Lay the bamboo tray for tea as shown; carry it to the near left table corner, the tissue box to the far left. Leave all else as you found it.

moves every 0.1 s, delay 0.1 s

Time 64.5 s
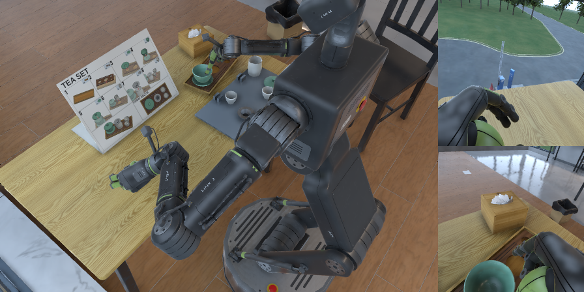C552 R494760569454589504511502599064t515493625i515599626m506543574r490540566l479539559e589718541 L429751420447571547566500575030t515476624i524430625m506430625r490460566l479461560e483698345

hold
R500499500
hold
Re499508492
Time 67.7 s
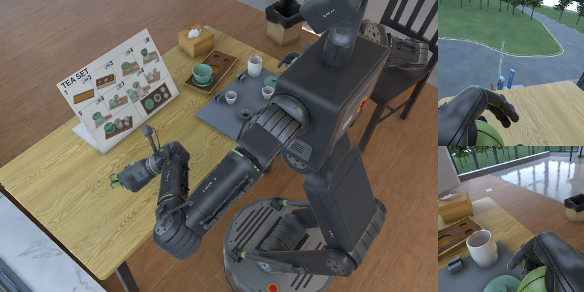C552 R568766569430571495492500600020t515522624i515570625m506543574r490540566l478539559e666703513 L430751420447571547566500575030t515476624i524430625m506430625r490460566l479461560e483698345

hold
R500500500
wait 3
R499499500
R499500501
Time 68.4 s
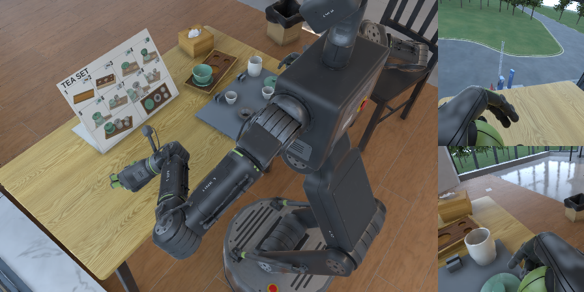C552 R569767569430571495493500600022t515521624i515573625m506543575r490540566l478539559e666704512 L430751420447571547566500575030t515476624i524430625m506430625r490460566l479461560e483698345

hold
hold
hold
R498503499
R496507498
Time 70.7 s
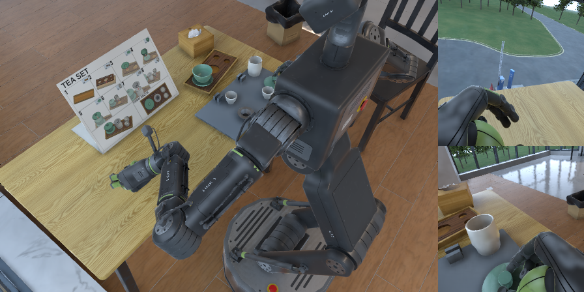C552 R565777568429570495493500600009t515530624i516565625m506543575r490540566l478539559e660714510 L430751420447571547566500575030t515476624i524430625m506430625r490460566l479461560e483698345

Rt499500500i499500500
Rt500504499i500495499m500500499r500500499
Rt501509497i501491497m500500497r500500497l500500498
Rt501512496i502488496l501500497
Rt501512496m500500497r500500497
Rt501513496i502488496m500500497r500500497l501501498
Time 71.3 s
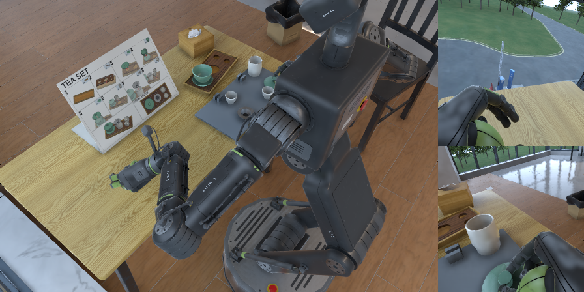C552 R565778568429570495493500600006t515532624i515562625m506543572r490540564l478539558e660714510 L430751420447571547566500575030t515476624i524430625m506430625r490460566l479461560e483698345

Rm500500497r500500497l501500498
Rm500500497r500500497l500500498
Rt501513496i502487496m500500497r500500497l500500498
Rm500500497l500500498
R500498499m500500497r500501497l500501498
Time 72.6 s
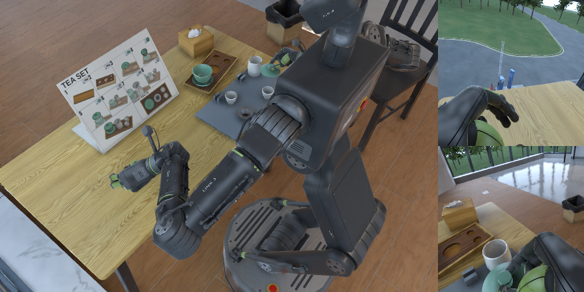C552 R557759568429571499499500600006t515532624i516562625m507545563r490542556l478542551e661707516 L430751420447571547566500575030t515476624i524430625m506430625r490460566l479461560e483698345

R452487502500509500500
R448494502500510500500
R446497501500511500500
R444497501500511500500e432539498
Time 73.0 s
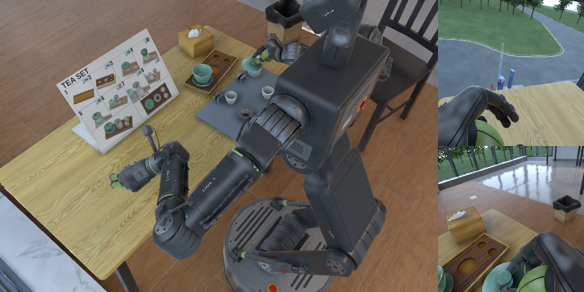C552 R536754569430571509514500599006t515532624i516562625m507545563r490543556l478542551e644722520 L430751420447571547566500575030t515476624i524430625m506430625r490460566l479461560e483698345

R444498501500510500500e430530498
R445498501500511500500e429523495
R447498501501511500500e430515493
R447496501501511501500e431507493
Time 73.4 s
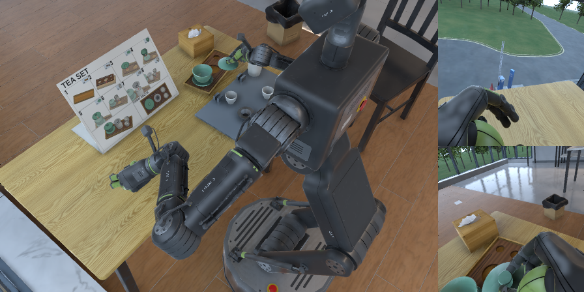C552 R511754569433571521530500595006t515532624i516562625m507545563r490543556l478542551e613736518 L429751420447571547566500575030t515476624i524430625m506430625r490460566l479461560e483698345

R449497501500510501500e435500493
R458499501500508500500e447494497
R469501500500506500500e463490503
R482503500500504500500e478491505
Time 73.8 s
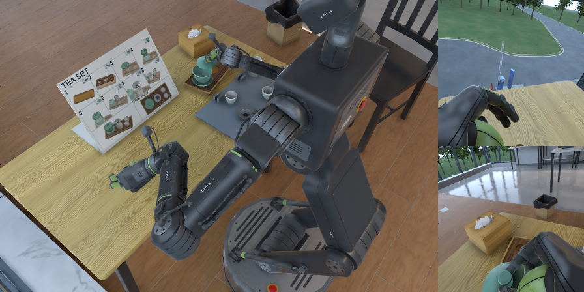C552 R491754569436571530543500590006t515532624i516562625m507545563r490543556l478542551e586737515 L429751420447571547566500575030t515476624i524430625m506430625r490460566l479461560e483698345

R494504501500502500500e490496502
R499503501e497499500
R501501500t503513496e499500500
hold
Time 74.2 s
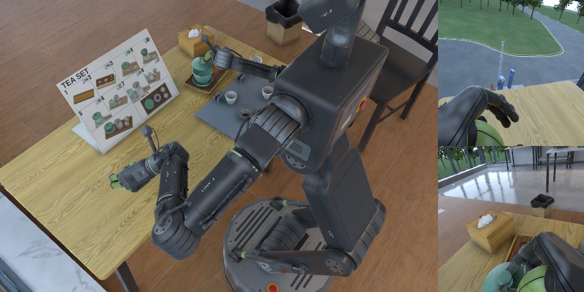C552 R487756570437571532546500589006t515532624i516562625m507545563r490543556l478542551e580735516 L429751420447571547566500575030t515476624i524430625m506430625r490460566l479461560e483698345

hold
hold
hold
hold
R503499500
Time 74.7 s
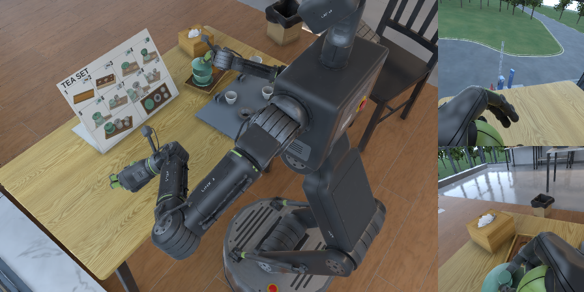C552 R487756569437571532545500589006t516532624i516562625m507545563r490543556l478542551e580735516 L429751420447571547566500575030t515476624i524430625m506430625r490460566l479461560e483698345

hold
hold
hold
R501500500
R501503500501500500500
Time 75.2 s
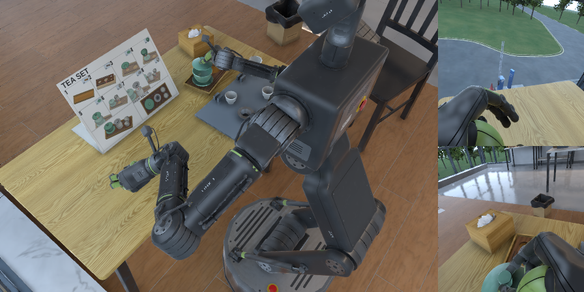C552 R488756569437571532545500589006t516532624i516562625m507545563r490543556l478542551e580735516 L429751420447571547566500575030t515476624i524430625m506430625r490460566l479461560e483698345

R502507499t501513496
R502510498502500500500
R501511499e502500500
R501510499e502498504
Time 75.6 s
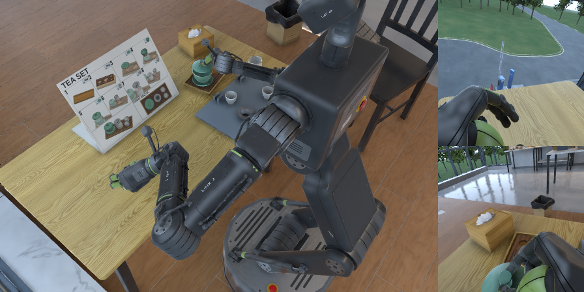C552 R488760569437570533545498589006t516532624i516562625m507545563r490543556l478542551e581735515 L429751420447571547566500575030t515476624i524430625m506430625r490460566l479461560e483698345

R502507500e502497506
R502506500e501498505
R501505500e500499503
R501504500
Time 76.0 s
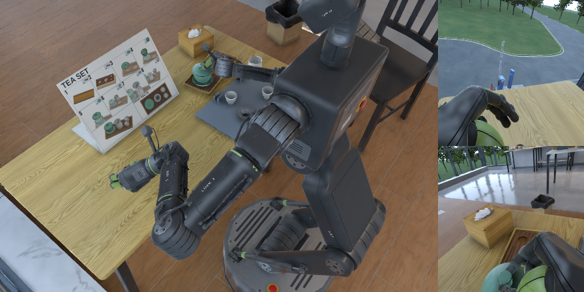C552 R488763569437570534546498589006t516532624i516562625m507545563r490543556l478542551e582735517 L429751420447571547566500575030t515476624i524430625m506430625r490460566l479461560e483698345

R501502500
R501501500
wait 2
R501501500t500507498i501493498
Rt499500500i500499500
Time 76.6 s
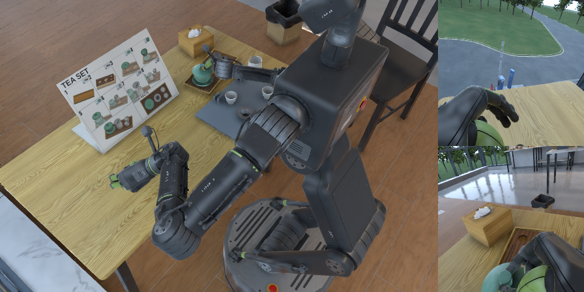C552 R488765569437570534545498589006t516532624i516562625m507545563r490543556l478542551e582735517 L429751420447571547566500575030t515476624i524430625m506430625r490460566l479461560e483698345

Rt500498500i500502500
Rt500496500i500504500
Rt500496500i500504500
hold
Rt499497500i500501500
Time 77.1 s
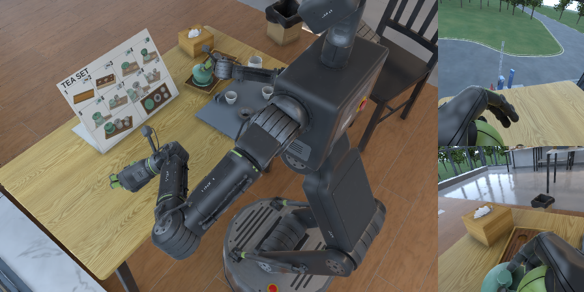C552 R488765569437570534545498589012t516529624i515567625m507545563r490543556l478542551e581735517 L429751420447571547566500575030t515476624i524430625m506430625r490460566l479461560e483698345

hold
Rt499498500
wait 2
R502496500
R503492499
R506486498i500501500m500499504r500498504l501498502
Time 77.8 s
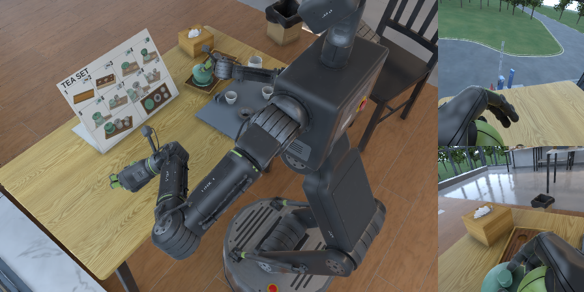C552 R488765569437570534545498589015t516526624i515567625m507545563r490543556l478542551e582735517 L429751420447571547566500575030t515476624i524430625m506430625r490460566l479461560e483698345

R509481498t500499500m500498507r500499503l500499503
R516478499500500499500i500502500m500498507r500498507l501498506
R520479500499500498500m500500506l500500504
R514487501r500500504l500499502
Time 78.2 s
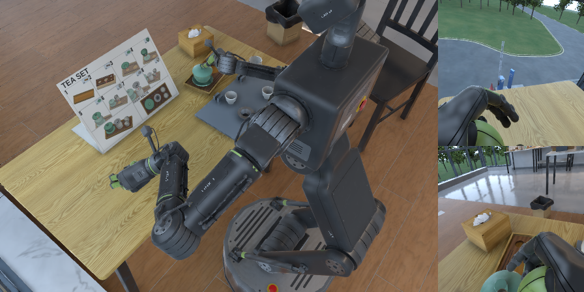C552 R492757568438571534545498589015t515526624i515568625m507543569r490541560l478540554e585735518 L429751420447571547566500575030t515476624i524430625m506430625r490460566l479461560e483698345

R505495501m500501503r500500502l500500502
R501499500r500500502
Rm500500502
Rr500500502l501500501
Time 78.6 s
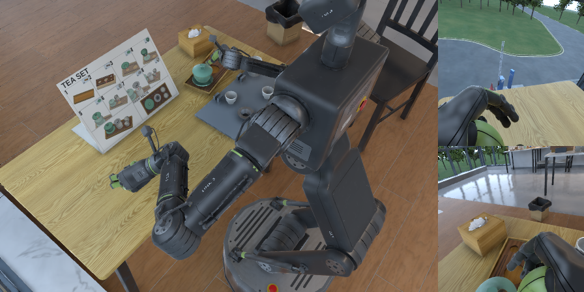C552 R495754568439572533545498589016t515525624i516569625m507543573r490541564l478540558e587735519 L429751420447571547566500575030t515476624i524430625m506430625r490460566l479461560e483698345

Rl501500501
R511498503499499499500t500486500i500513500e509498506
R528497508498498496500t500477500i500522500l500499501e524497512
R542498512497498494500e534496513
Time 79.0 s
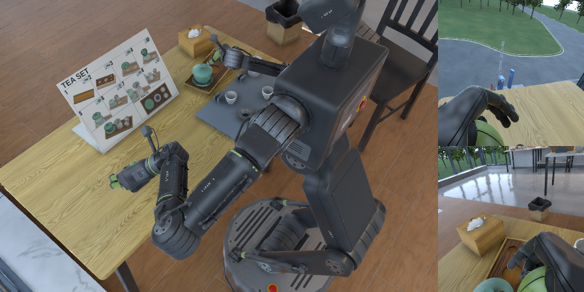C552 R498754569439573532544498590026t515519624i515576625m507543574r490541566l479540559e589735520 L429751420447571547566500575030t515476624i524430625m506430625r490460566l479461560e483698345

R546501514496497493500t500488500r500499500e538494513
R547503515495497492500
R547504516495497492500
R547504516496497492500
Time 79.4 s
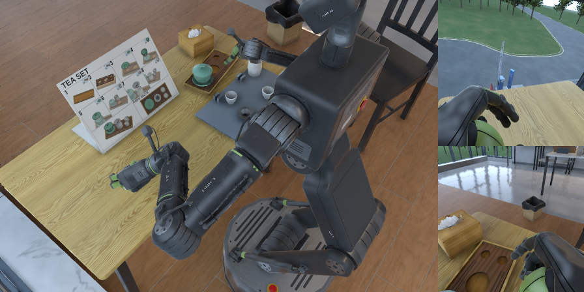C552 R518755575447581525540498591050t515502624i515591625m507543574r490540566l478539560e605732526 L430751420447571547566500575030t515476624i524430625m506430625r490460566l479461560e483698345

R547504515496497492500e539483512
R545503514496497492500
R540502513496498493500
R531502510497499495500
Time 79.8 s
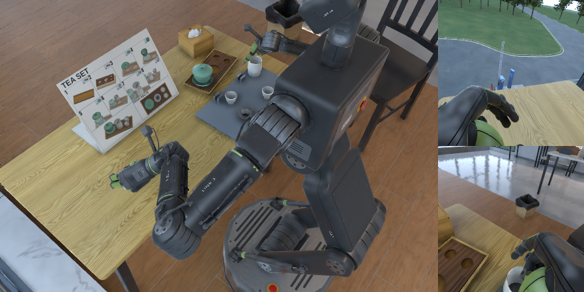C552 R538757582456588518536499593050t515502624i515591625m507543574r490540566l478539560e622726531 L429751420447571547566500575030t515476624i524430625m506430625r490460566l479461560e483698345

R520501506498499496500
R511500503
hold
hold
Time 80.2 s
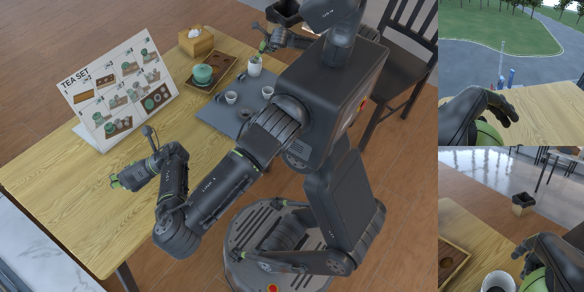C552 R546757585460590515535500594050t515502624i515591625m507543574r490540566l478539560e630721533 L429751420447571547566500575030t515476624i524430625m506430625r490460566l479461560e483698345

R501499500500500500500
R501499500
hold
R500501500
R500505499
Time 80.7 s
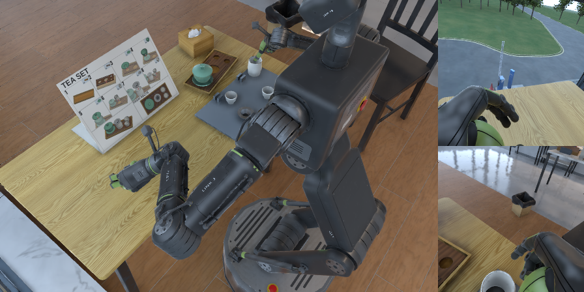C552 R546757585460591515535500594050t515502624i515591625m507543574r490540566l478539560e630721533 L429751420447571547566500575030t515476624i524430625m506430625r490460566l479461560e483698345

R500511499
R499516499
R499517499
R499515500e498502499
